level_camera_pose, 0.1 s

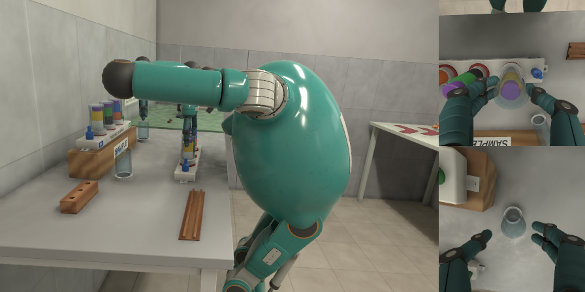R -346 256 1324, 0 100 0, -24 0 97, 66, tips 0 -42 146, 12 41 147, -12 41 147. L -92 264 961, 0 100 0, -8 0 -100, 42, tips 0 29 145, 12 -29 146, -12 -29 146. Base. Camera 386, 2 28 96, 100 -7 0
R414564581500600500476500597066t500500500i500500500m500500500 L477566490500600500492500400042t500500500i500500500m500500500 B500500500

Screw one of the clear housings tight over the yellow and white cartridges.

R414564581500600500476500597067i500501500 L477566490500600500495500400028t500496499i500504499m500504500
